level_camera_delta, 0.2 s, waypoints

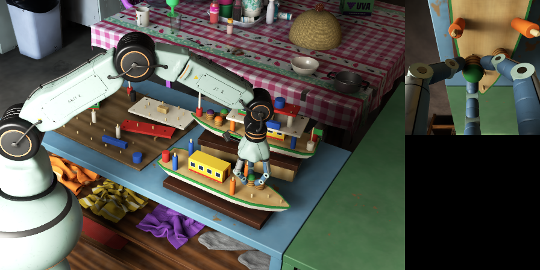R 167 986 1192, -1 100 0, 89 0 46, 24, tips 0 -19 146, 18 10 147, -17 10 146. Base. Camera 1124, 1 57 82, 100 -3 0

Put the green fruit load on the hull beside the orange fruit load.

R507520495500500499485t500508496i489494494m511494494 B500500500
